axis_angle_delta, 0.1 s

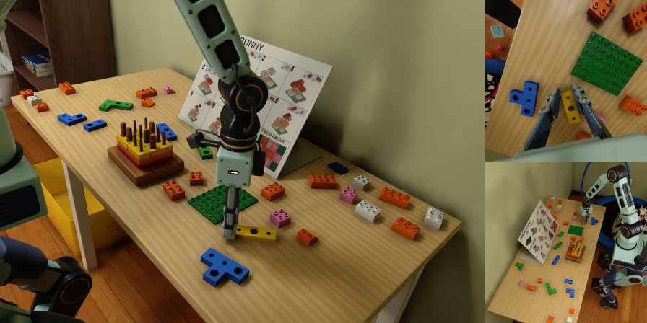R 385 -241 31, 0 1 -100, 74 67 0, 28. Base. Camera -13 -661 539, 60 60 -53, 74 -67 7

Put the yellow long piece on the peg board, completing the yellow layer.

position: 0.0 0.0 0.3; rotation: -0.20 0.41 -0.89 0.1; gripper: 2.0
base: 0.0 0.0 0.0
